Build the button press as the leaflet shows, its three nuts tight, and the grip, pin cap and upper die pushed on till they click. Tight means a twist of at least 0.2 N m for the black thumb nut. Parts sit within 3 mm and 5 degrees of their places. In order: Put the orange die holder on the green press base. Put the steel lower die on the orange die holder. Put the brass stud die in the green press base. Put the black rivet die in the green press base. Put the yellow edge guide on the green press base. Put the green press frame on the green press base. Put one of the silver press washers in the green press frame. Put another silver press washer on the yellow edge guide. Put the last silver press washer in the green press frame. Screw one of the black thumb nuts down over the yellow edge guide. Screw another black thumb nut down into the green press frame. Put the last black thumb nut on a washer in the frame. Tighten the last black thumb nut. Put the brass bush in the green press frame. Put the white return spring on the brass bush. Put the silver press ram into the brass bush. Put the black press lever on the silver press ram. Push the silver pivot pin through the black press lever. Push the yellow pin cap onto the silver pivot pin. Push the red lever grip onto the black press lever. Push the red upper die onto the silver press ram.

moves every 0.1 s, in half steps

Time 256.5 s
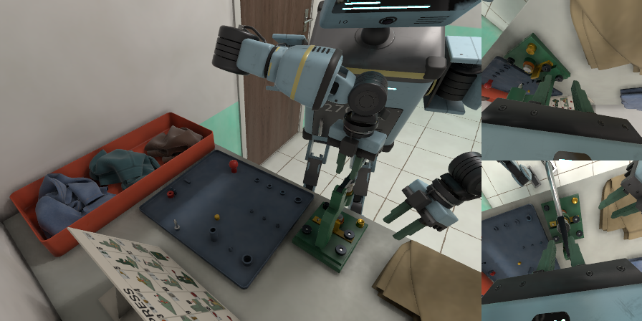C539 R559616374501600500575499433024e492550412 L588647353443582496508500400040e695593364

R408496504500506500500e435502547
R398502504500508500494e434504552
R394506505500508500500
R394510505503508500500
R396516504501508502500
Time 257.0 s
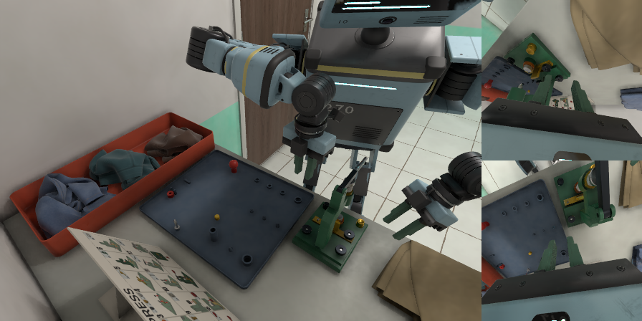C539 R531617375501600500570499428022e474553426 L588647353443582496508500400040e695593364

R398522504500506500500e450524553
R400528506500506500500e457520552
R401532505500508500500
R403532503500508500500
R401534505501506502500
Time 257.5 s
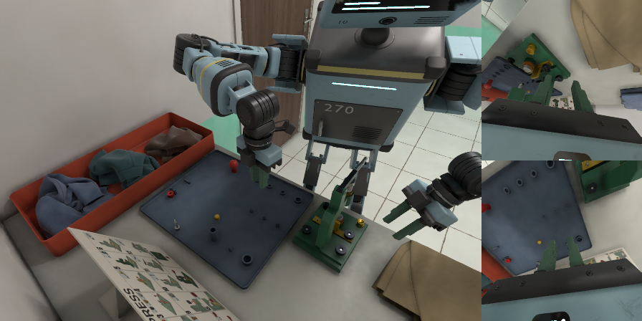C539 R504625376502600500565499424022e461561440 L588647353443582496508500400040e695593364

R398536504501506502500
R401536505500508500500
R403540506500508500500e482520535
R404544505498508501500
R406548504498506501500
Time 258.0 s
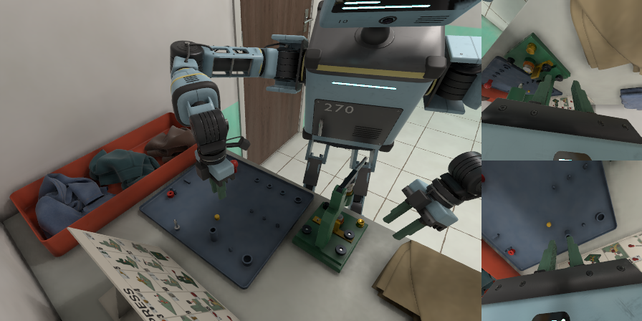C539 R476636377502600500559499419022e455568450 L588647353443582496508500400040e695593364

R408556504500506500500
R413556503500506500500
R416554503500506500500
R416554503498506501500
R420554502498506501500e501518492
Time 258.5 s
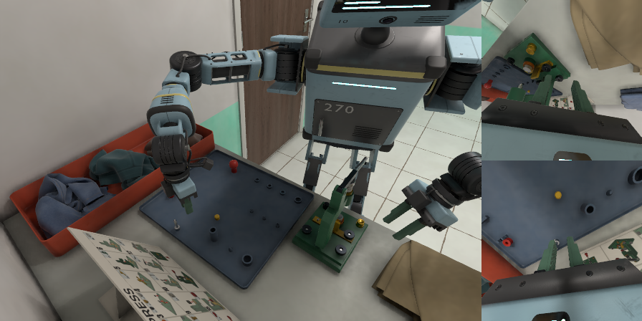C539 R451651377502600500555499416022e453577452 L588647353444582496508500400040e695593364

R437542501501506502500e504512489
R459524500
R479512499
R493504501
hold
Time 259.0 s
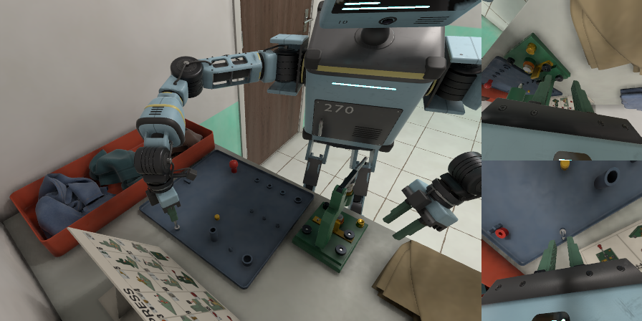C539 R441658378502600500552499415022e454579450 L588647353443582496508500400040e695593364

hold
R502506499
R503514498498500501500
R502524496500500503500
R502532496
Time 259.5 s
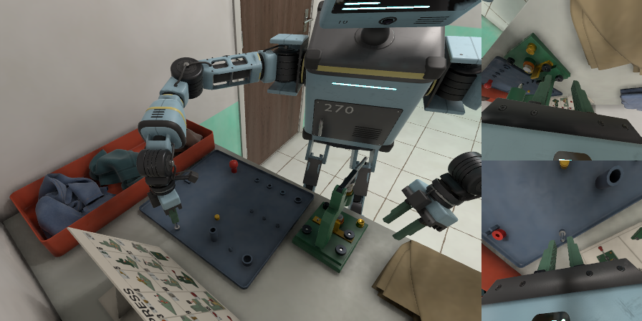C539 R441661377500600500552500415022e454581449 L588647353444582496508500400040e695593364

R502536499
R500534500
R500526500498498501500
R502518499
R500508500
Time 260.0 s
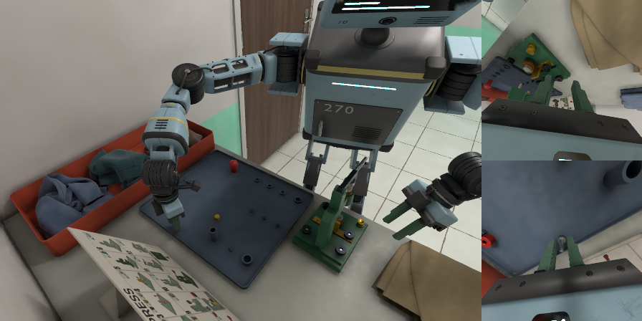C539 R442669377500600500553500415022e455584447 L588647353444582496508500400040e695593364

R500502500
R500500500500500500478
R500500500
hold
hold
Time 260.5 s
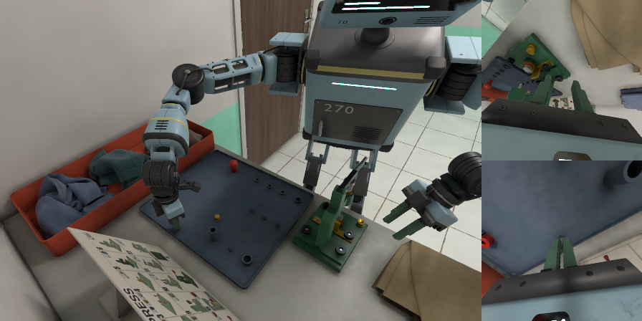C539 R442669377500600499553500415007e455584447 L588647353444582496508500400040e695593364

hold
hold
R500492500 L490488500496504501490
R502482499 L476472502491508505500
R510468497499502496500 L457450501483516508500
R523458494498502488500 L443432502477522510500
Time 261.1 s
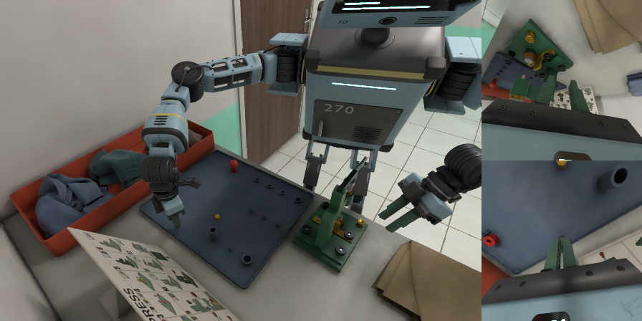C539 R443664377502600499552498415007e454583448 L581639353439579494499491400030e692592362

R548454490497504477500 L433422502474524513500
R573454483495506468500 L430420502473524514500e451472477
R588454479494506461500 L432420501473524514500e453468479
R597454477493508457500 L433420502474524513500
R598456475492508455500e499502506 L431420504474524513500
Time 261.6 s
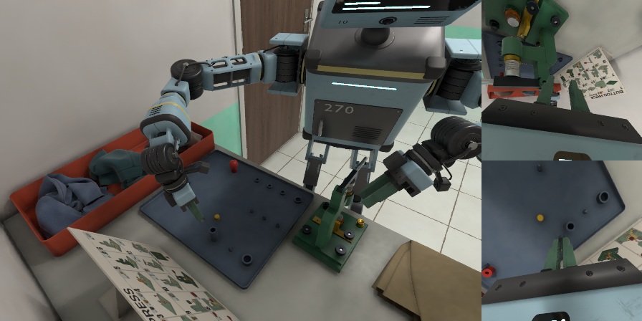C539 R466651372535594493543478412007e454581450 L562616353429569490479465409030e679584356

R598452475492508455500e500502500 L433422505474524513500
R597452477492508455500e499510498 L438444503477520510500
R597452477492508455500e499514498 L448468498483514508500
R594452476492508455500e500514500 L463490499
R590450474492508458500 L479502499497502502500
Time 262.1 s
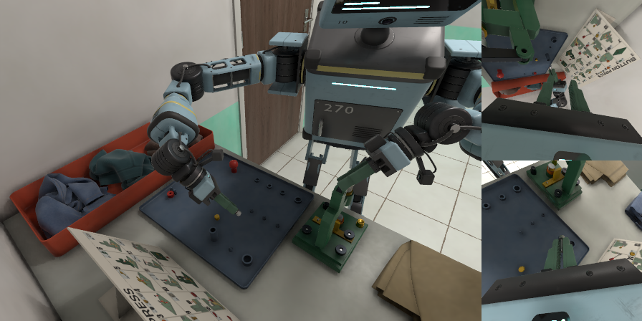C539 R492637365569571484522458412007e454583450 L548606353423563490470450419030e667580352

R594450476493508457500
R594450476492508455500 L499504498
R592448475492508455500
R592448475492508455500e506526488
R591446476491508456500e506524488
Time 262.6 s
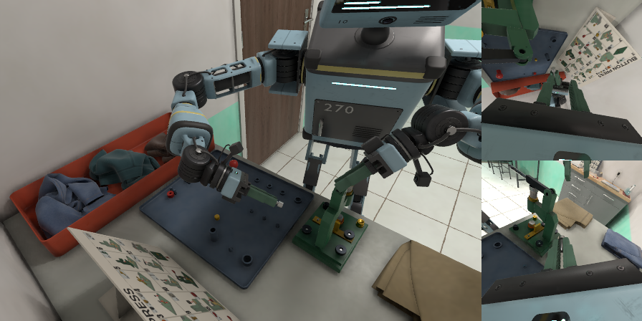C539 R518623359590536474496449414007e455590448 L547607353422562490470450419030e666580352

R589446477491508456500e509532485
R585448478492508458500
R578452479494508461500
R556466484496506470500
R535478490497504480500
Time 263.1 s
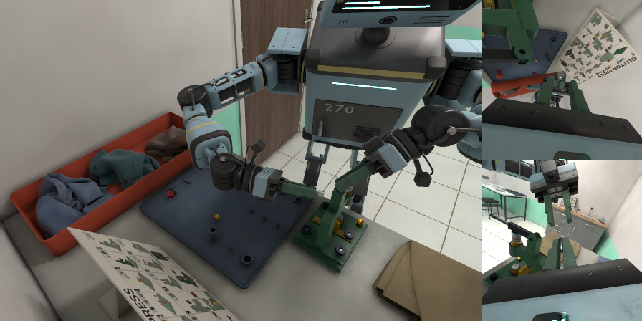C539 R537611354594503467473450418007e458599443 L547607353422562490470450419030e666581352

R517488496
hold
hold
hold
L499502498
L496506498
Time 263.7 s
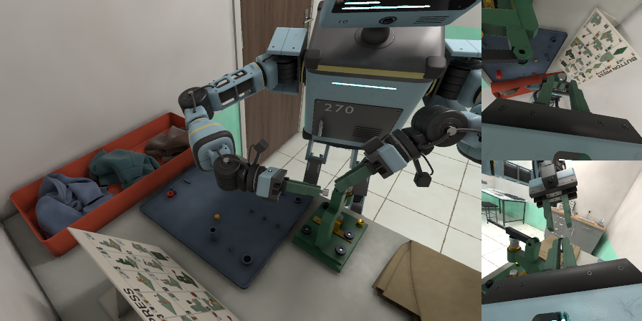C539 R539610354594500467471450418007e459601443 L547607353422562490470450419030e666581352

L492512496500502500500
L488514494
L485514497
L483512498
L486510498
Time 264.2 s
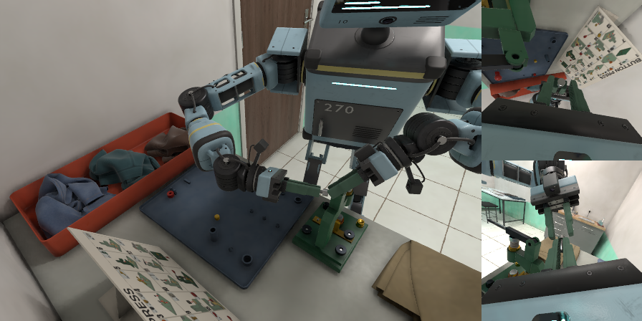C539 R539610354594500467471450418007e459601443 L543611352422562491469450419030e663583352

L492506499
hold
hold
L500500500500500500470
hold
hold
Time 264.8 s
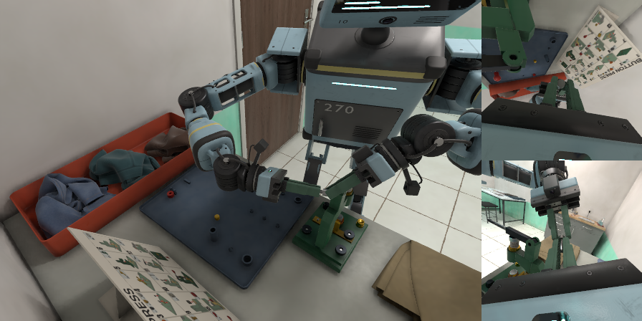C539 R539610353594500467471450418007e459601443 L542611352422562491469450419015e662583352

hold
hold
hold
R500500500500500500515
hold
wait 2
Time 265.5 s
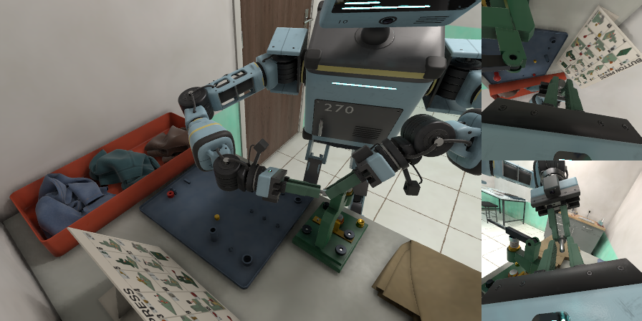C539 R539610354594500467471450418022e459601443 L542611351422562491469450419014e662583352

R496500501 L502500499
R488500504 L508500497
R476502509 L515500496
R463506514502502503500 L519500495
R451518519510506510500e482476535 L518500493
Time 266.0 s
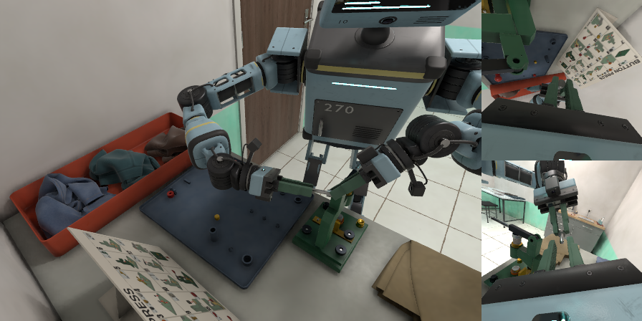C539 R533611355594501466471450418022e457600446 L545611351422562491469450419014e665583352

R445534524519510518500e478464540 L513500494
R442550526527514527508e478456546 L508500497
R440562527532518533500e481450546
R438566529536522538500
R438566529537522537500
